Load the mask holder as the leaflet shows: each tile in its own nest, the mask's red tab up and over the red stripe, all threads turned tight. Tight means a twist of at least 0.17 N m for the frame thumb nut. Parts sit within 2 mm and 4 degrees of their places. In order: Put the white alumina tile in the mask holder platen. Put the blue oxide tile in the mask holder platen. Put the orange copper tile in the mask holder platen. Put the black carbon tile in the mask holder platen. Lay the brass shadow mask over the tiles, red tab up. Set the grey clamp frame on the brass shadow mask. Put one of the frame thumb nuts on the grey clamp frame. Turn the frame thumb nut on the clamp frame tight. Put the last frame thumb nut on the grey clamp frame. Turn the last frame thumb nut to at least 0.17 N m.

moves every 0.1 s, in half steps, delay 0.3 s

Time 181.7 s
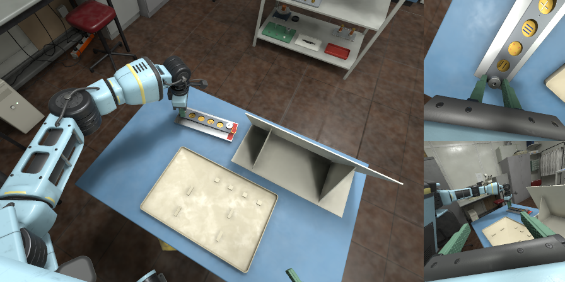C562 R525625238448507585585505552110e545656123 L471685381498600500516501401033e413618333

L500500500500390498500
L500502500500390500500
L500500500500390500500
L502500500500390500500
L500500500502390500500
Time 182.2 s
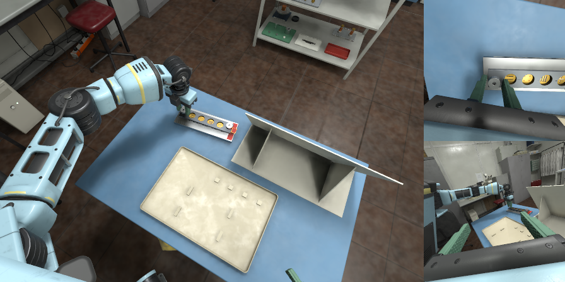C562 R525625238448507585585505552110e545656124 L471685382498600501593502463033e413618333

L500500500502396500500
L500500500500436500500
L500500500498478500500
hold
L500500500500500500500
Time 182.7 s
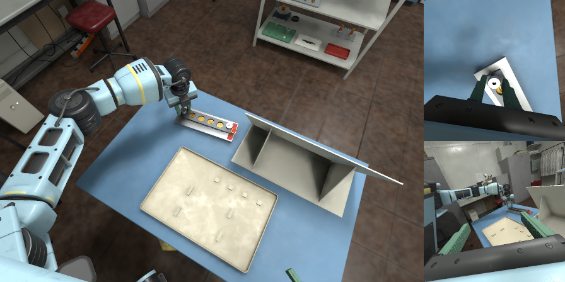C562 R525625238448507585585505552110e545656123 L472685382498600501583501556033e413619333

hold
L498500500500500500467
hold
L500500500
hold
L500500500500508500500e502490502
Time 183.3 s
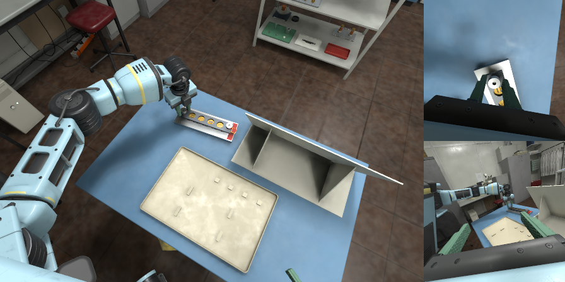C562 R525625238448507585585505552110e545656123 L471685382498600500580501560026e413619333

L500500500500546500500e502492502
L500500500500588500500
L500500500500608500500
L500500500500610500500
L500500500500610500500
